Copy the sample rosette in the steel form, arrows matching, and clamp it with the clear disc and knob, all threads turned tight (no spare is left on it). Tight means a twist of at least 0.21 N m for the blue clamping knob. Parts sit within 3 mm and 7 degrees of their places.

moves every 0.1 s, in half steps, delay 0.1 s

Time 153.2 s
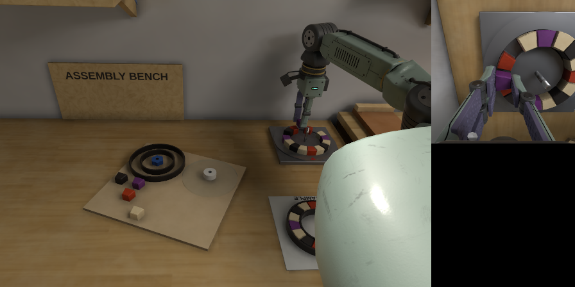C535 R570622458500600500503500400021e600569373

R500528500
R500520500
hold
hold
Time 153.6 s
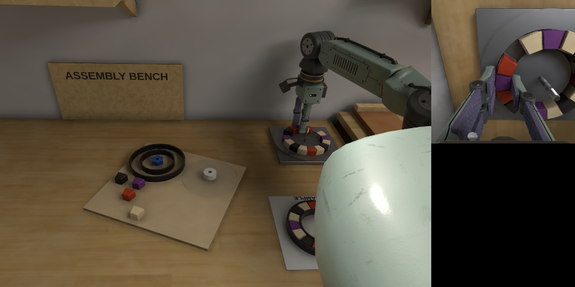C535 R570626458500600500503500400021e601571373

R500500500
hold
R500500500498500501510
R500500500500500500508
R500500500500500500500
R500500500
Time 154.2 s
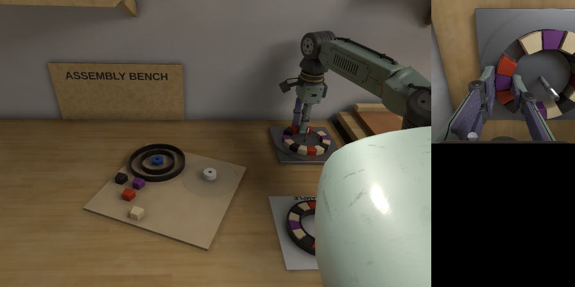C535 R570626458500600500503500400026e601571374

R500498500
R500488500
R499476498500494500500
R489466492500476500500e495480494
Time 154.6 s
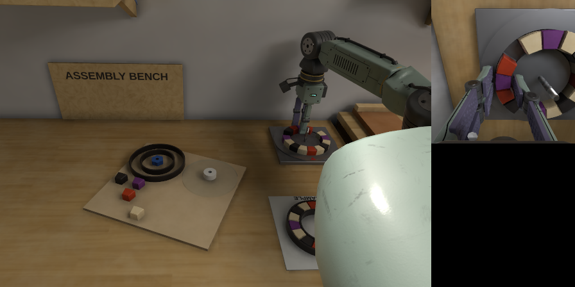C535 R570626458500600500503500400029e601571374

R478466482500456500500
R461474468500434500500
R449484457500418500500e516488487
R442494451500410500500e514490488
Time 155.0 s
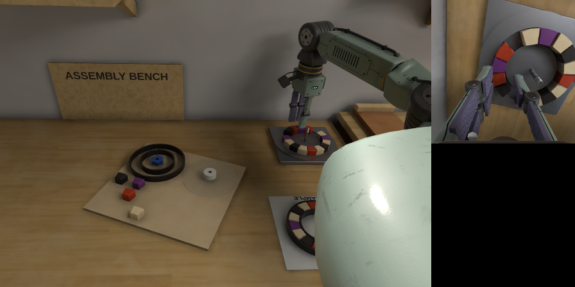C535 R566619455500600500532500405029e601568372

R439498450500406500500e512496492
R439500450498406501500e509502495
R438500449498404501500e506504499
R439500450498404501500e503506501
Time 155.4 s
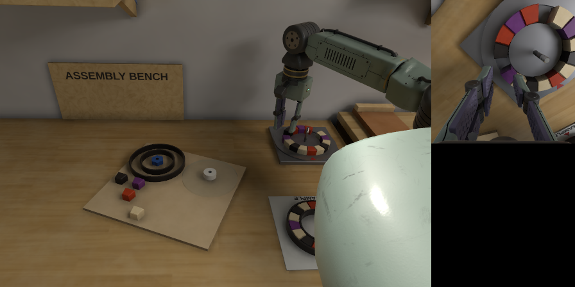C535 R553618444500600501583500445029e604566370

R439500450498404501500e499508503
R439500450498404501500e495510507
R438500449500404500500e493510508
R438500449500404500500e491510509
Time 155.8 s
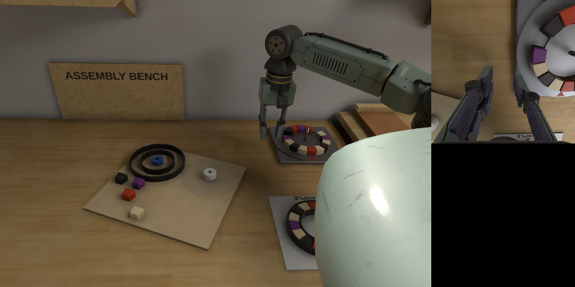C535 R541618434500600500600500509029e604568370

R439500450498406501500e488512511
R439500450498404501500e484512513
R441500449500404500500e480514514
R439500450500404500500e477514516
